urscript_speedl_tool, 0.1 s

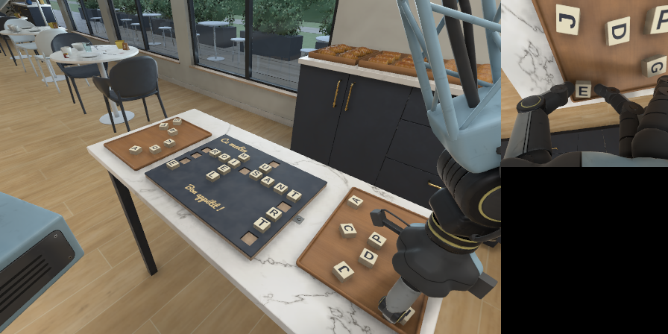R 275 449 220, 0 100 -1, 83 0 56, 35, tips 0 -30 176, 30 123 158, 0 28 178, -30 124 157. Camera 485, 1 58 81, 100 -1 0

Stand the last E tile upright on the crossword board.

speedl(in_tool([0.000, 0.000, 0.000, 0.00, 0.00, 0.00]), a=5)
rq_move(212)
set_thumb([0.000, 0.000, 0.000])
set_index([0.000, 0.000, 0.000])
set_middle([0.000, 0.000, 0.000])
set_ring([0.000, 0.000, 0.000])
